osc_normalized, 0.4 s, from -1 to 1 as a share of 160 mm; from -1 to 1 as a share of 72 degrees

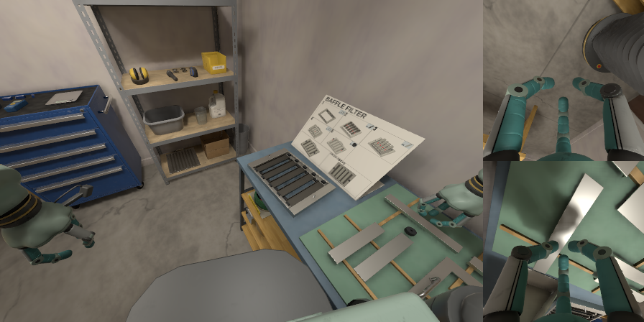R 253 -688 931, 5 1 -100, -30 95 -1, 18, tips 0 -18 146, 15 9 146, -15 9 146. L 332 360 1005, 1 0 -100, -17 -99 0, 34, tips 0 25 147, 22 -12 146, -21 -13 147. Base. Camera 105 -16 1432, 72 -13 -68, -18 -98 0

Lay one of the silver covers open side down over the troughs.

[0.001, 0.003, -0.061, 0.000, 0.000, 0.000, 0.11, 0.000, -0.095, 0.000, 0.084, 0.048, 0.000, -0.084, 0.048, 0.000, 0.000, 0.000, 0.000, 0.000, 0.000, 0.000, 0.52, 0.000, 0.000, 0.000, 0.000, 0.000, 0.000, 0.000, 0.000, 0.000, 0.000, 0.000, 0.000]
